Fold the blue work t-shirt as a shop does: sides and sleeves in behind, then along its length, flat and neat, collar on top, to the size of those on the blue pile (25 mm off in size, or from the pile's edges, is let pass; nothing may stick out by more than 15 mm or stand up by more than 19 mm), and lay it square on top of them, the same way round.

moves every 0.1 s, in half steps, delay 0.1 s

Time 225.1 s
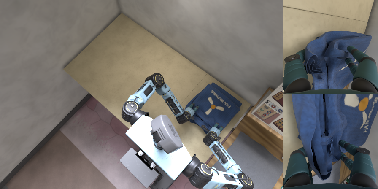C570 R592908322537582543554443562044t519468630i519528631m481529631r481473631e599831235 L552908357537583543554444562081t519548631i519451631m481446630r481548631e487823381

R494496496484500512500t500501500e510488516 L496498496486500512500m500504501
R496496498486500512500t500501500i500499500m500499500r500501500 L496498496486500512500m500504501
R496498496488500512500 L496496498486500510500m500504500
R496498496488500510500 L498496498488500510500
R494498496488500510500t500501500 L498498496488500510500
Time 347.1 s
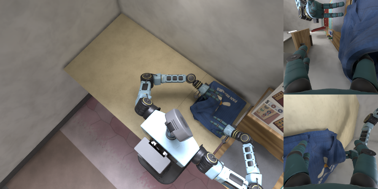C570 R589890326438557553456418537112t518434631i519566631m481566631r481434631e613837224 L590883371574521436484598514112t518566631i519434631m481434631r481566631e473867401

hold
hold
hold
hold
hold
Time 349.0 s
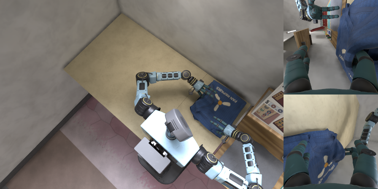C570 R589890326438557553456418537112t518434631i519566631m481566631r481434631e613837224 L581885377574523437482597515112t518566631i519434631m481434631r481566631e465865402

L460506516504500504500
L456506514504500506500
L456506512504500506500
L454506512504500506500
L454506510506500506500
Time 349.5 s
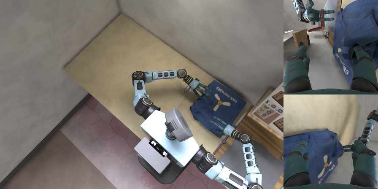C570 R589890326438557553456418537112t518434631i519566631m481566631r481434631e613837224 L573886381573528438479596518112t518566631i519434631m481434631r481566631e458862402

L454508508506502506500
L454508506506502508500
L454510504508502510500
L454510502508500510500t500496500i500503500m500504500r500496500
L456516500508500510500t500491503i500514504m500514504r500486504
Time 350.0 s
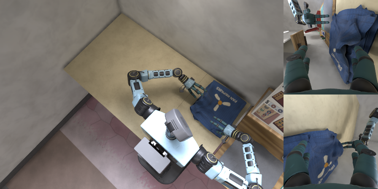C570 R589890326438557553456418537112t518434631i519566631m481566631r481434631e613837224 L565888382572534439474594522112t518566631i519434631m481434631r481566631e451859402

L458520498508500510500t500496500i500504500m500504500r500496500
L460524496508500510500t500497499i500503499m500502499r500497499
L462526496508500508500i500500498m500499498r500501498
L466526496508502508500t500497499i500502499m500501498r500498499
L468524496506502508500t500495500i500504500m500504499r500496500
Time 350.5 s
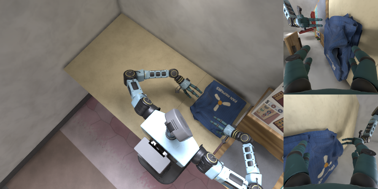C570 R589890326438557553456418537112t518434631i519566631m481566631r481434631e613837224 L557892382570542441468591527102t518559631i519441631m481440632r481559632e444855402

L468524498506500508500t500495500i500504500r500496500
L470524496506500508500t500495500i500504500m500505500r500496500
L474522496506500508500t500495500i500504500m500505500r500496500
L478522494506500506500t500495500i500509500m500505500r500491500
L480522494506500506500t500495500i500504500m500505500r500496500
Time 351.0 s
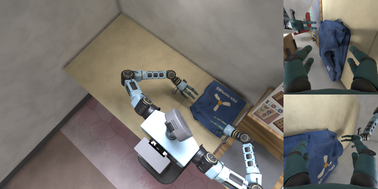C570 R589890326438557553456418537112t518434631i519566631m481566631r481434631e613837224 L551897382567548443464588531090t518553631i519446631m481446631r481554631e441853401

L482520494506500506500t500495500i500509500m500510500r500491500
L484520494506500506500t500495500i500504500m500505500r500496500
L484520494504500506500t500495500i500504500m500505500r500491500
L486520492504500506500t500495500i500504500m500505500r500496500
L486518494504500506500t500495500i500504500m500505500r500496500
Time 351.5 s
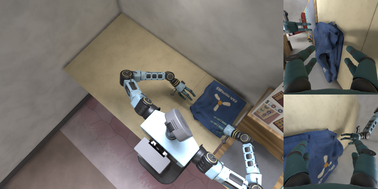C570 R589890326438557553456418537112t518434631i519566631m481566631r481434631e613837224 L548901381565552445460585534075t518545631i519454631m481454631r481545631e439852400

L488516494t500495500i500504500m500505500r500496500
L490516494504500504500t500495500i500509500m500505500r500496500
L492516494504502504500t500495500i500504500m500505500r500496500
L492514494504502504500t500495500i500504500m500505500r500496500
L494510494i500504500m500505500r500495500
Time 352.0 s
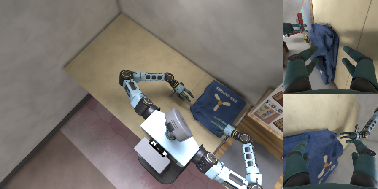C570 R589890326438557553456418537112t518434631i519566631m481566631r481434631e613837224 L545905380563556446457583536060t518538631i519462631m481461631r481539631e438851400

L496506496502500502500t500497500i500505500m500505500
Lt500487498i500521496m500520497r500480496
Lt500495499i500507499m500508499r500493499
Lt500502500i500498500m500498500r500501500
hold
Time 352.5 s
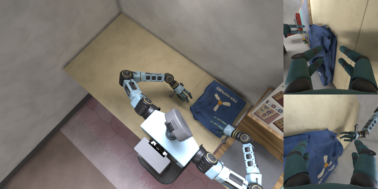C570 R589890326438557553456418537112t518434631i519566631m481566631r481434631e613837224 L545907380562557447456582537036t518527630i519475630m481475630r481526630e438852400

Lr500507501
Lt500501500i500498500m500498500r500502500
L502490494t500503500i500496500m500496500r500505500e502492504
L508474488500500498500t500501500i500498500m500498500r500502500
L514466482498500498500t500506500i500494500m500494500r500506500
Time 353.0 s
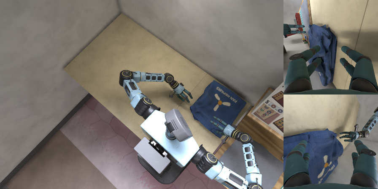C570 R589890326438557553456418537112t518434631i519566631m481566631r481434631e613837224 L545907380562557447456582537051t518534631i519467631m481467631r481533631e438851400

L514466480t500501500i500499500m500498500r500501500
L512470478498500498500t500507500i500493500m500493500r500507500
L510472478498500496500t500501500i500499500m500499500r500501500
L510474478t500508500i500491500m500492500r500508500
L510476478498500496500t500501500i500498500m500499500r500501500
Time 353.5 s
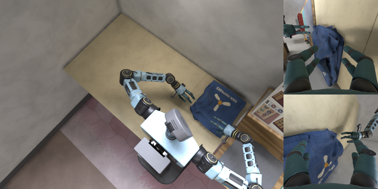C570 R589890326438557553456418537112t518434631i519566631m481566631r481434631e613837224 L548901376563556446457583536063t518540631i519461631m481461631r481539631e439850401

L512478478t500508500i500491500m500491500r500509500
L512482478496500498500t500502500i500499500m500498500r500502500
L512484478496500498500t500509500i500491500m500491500r500509500
L512486478t500503500i500498500m500498500r500502500
L514486478498500496500t500509500i500490500m500490500r500510500
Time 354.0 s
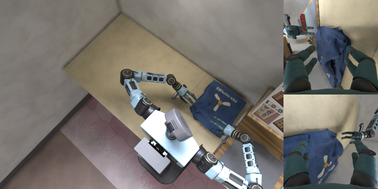C570 R589890326438557553456418537112t518434631i519566631m481566631r481434631e613837224 L550897372564554445459584535075t518546631i519455631m481455631r481545631e440850401

L514488478t500503500i500497500m500496500r500504500
L516488476498500496500t500509500i500489500m500489500r500511500
L516488476t500504500i500495500m500495500r500505500
L518488474498500496500t500509500i500490500m500490500r500510500
L518490474t500505500i500495500m500495500r500505500
